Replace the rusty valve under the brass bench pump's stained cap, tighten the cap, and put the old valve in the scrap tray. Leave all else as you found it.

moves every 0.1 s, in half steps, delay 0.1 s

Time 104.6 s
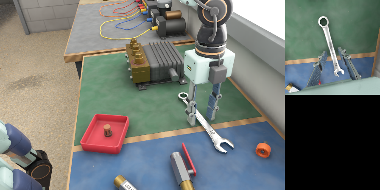C536 R537599366500600500595500531045e464486385

hold
R500500500500498500460
R500500500500498500460
R500500500500500500460
R500500500500502500466
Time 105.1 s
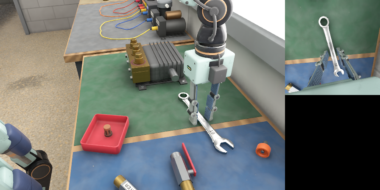C536 R537599366500600500595500532028e464486385

hold
hold
hold
hold
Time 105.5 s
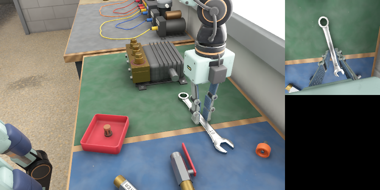C536 R537599366500600500595500531020e464486385

R500498500
R500486500500498500500
R496474502500496500500
R481466507500486500500
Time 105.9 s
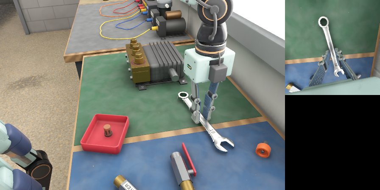C536 R537597366500600500595500532020e463485385

R464464515500474500500e473448520
R450466523500466500500
R443470525499462502500
R437474526499462502500
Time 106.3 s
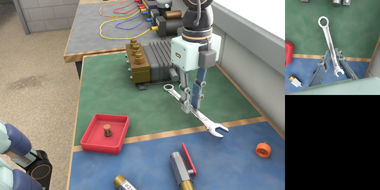C536 R528590370500600500586500551020e458475388

R438474524499462502500
R439476527502462501500
R440476526502462501500
R439478527500462503500
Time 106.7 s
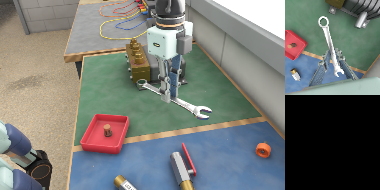C536 R515585375501600500567500574020e449461390

R439478527499462502500
R437480529499462502500
R437480529500462503500
R439480527502464501500
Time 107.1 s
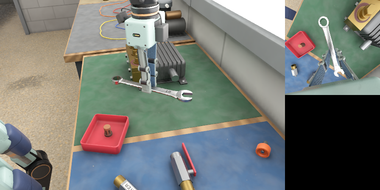C536 R501581382500600499542500591020e440451391

R439480527502462501500
R437480529500462503500
R437482529499462502500
R439484530500462500500
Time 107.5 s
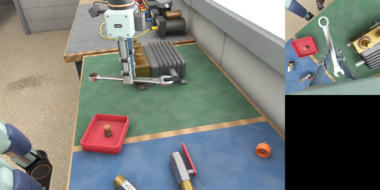C536 R487577388500600500515500599020e430443390

R438484531502462501500
R438484531500462503500
R439486533499462502500
R441490534500464500500
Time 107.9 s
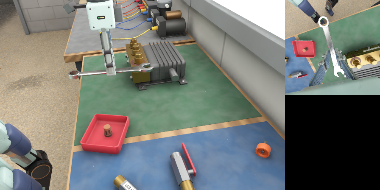C536 R474574395500600500485500599020e420437389

R445494535502466501500
R467500527500474503500
R486504520499484502500
R497504510500492500500
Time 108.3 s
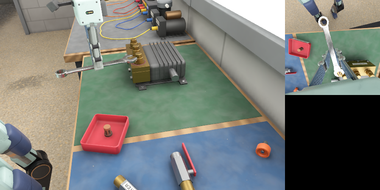C536 R464573401500600500463500593020e413433388

R499500504
hold
hold
R500500500
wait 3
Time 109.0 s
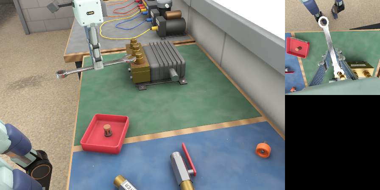C536 R464574402500600500461500592020e413434389

R507498504
R514498509
R515498510500498500500
R514498511
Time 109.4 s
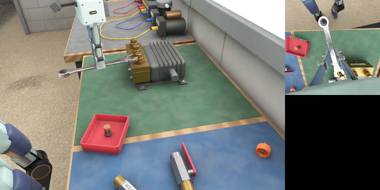C536 R466574404500600500461500592020e414434390

R514498511
R514500511
hold
R503498503
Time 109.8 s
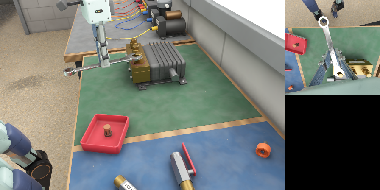C536 R469574406500600500460500592020e416435391

hold
hold
R505498504
R509498508
R508498509500502500500
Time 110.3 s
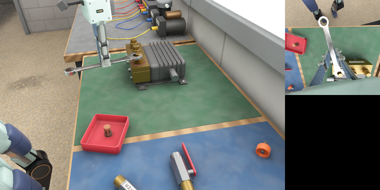C536 R469574406500600500460500592020e417436391

R502500507500504500500
R498500509500508500500
R497498510500512500500
R494498513502514501500
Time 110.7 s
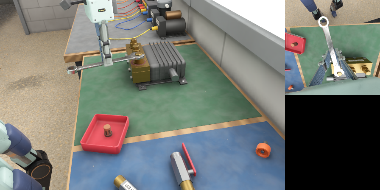C536 R470574408500600499463501593020e417436392

R493498515503516500500
R493498515503514500500
R493498515
hold
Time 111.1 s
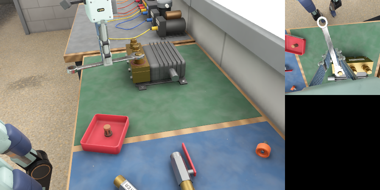C536 R470574408501600499466501594020e417436393

hold
R498498506503500503500
R499498494503488503500
R490498487503488500500
R478498479
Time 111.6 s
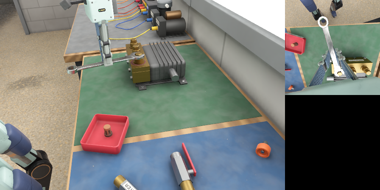C536 R470574407500600500461500592020e417436392

R468494476500498500500
R469490477
R479482485
R493474489500504500500
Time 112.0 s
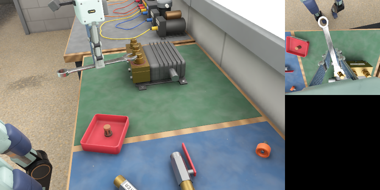C536 R464573403501600500460500592020e413434389

R514476486499514502500
R535482482499526502500
R550490477500534500500
R557494475501536498500
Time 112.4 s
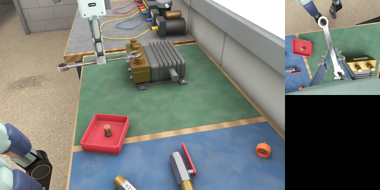C536 R469568399500600500474500596020e411433387

R557498475501536498500
R557500475500536500500
R559502473498538499500
R559502473498538499500
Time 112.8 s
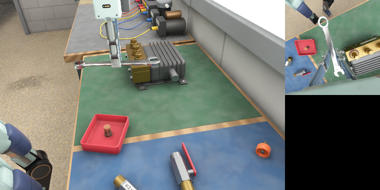C536 R482568394499600500502500600020e419436388

R557504475500536497500
R557506475500536497500
R557506475500538497500
R557506475500538500500
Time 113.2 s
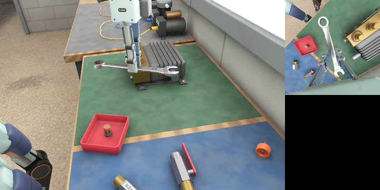C536 R495570388500600500530500595020e428441390

R557508475500536500500
R559510473500536497500
R556510473500536497500
R554512475500538497500
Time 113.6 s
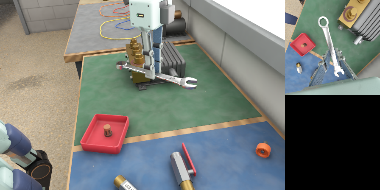C536 R507572382500600500556500583020e437449391

R557514475498538499500
R557516475498536499500
R556518476500536497500
R554518475500538497500
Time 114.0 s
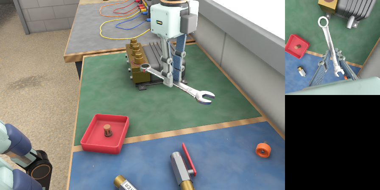C536 R520575376499600500577501564020e446458391

R553520476501538498500
R553524476501536498500
R552528475498536499500
R549532478498538499500
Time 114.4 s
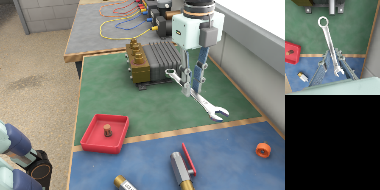C536 R532581371499600500592500539020e455469389

R545536480500538497500
R539542481500536497500
R530548486500536497500
R522552492500534497500
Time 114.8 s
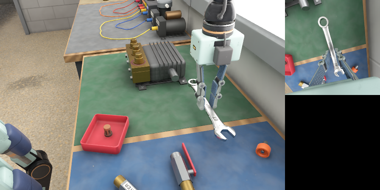C536 R541590367500600500599500511020e462483386

R512544495498522499500
R504534498500510500500
R500516500
hold
